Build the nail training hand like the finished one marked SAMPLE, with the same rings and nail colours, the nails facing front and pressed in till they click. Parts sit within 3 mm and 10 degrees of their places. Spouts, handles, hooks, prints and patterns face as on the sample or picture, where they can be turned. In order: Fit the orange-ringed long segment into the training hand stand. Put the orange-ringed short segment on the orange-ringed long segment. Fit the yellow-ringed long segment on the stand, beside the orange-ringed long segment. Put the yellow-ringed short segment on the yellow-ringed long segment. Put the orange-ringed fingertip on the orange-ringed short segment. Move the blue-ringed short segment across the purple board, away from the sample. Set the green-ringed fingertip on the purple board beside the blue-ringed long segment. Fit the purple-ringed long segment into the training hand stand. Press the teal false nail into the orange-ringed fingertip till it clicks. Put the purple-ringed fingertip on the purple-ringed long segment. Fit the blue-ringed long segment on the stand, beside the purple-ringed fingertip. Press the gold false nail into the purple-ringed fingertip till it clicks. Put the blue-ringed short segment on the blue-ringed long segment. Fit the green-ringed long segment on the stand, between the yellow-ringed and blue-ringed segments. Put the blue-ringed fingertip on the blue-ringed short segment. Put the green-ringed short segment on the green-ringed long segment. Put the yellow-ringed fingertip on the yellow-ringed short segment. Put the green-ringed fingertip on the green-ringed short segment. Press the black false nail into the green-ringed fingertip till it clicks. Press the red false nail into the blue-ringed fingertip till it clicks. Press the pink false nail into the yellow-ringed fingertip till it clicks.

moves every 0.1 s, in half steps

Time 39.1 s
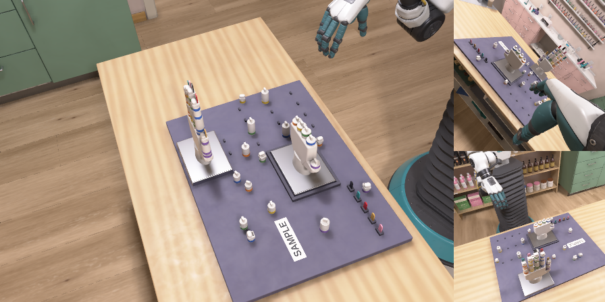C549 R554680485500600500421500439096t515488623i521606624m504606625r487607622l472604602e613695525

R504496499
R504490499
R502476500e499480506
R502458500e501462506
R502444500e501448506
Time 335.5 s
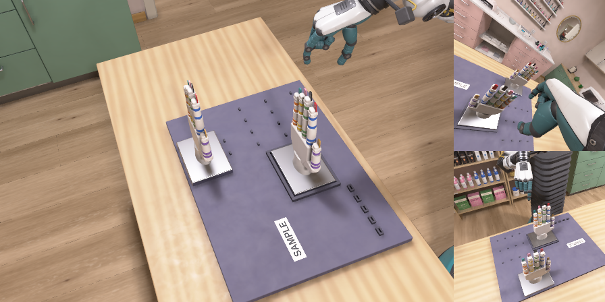C549 R534658444484599502401484495038t515510624i515583626m507544574r490540566l479540560e625656480

done
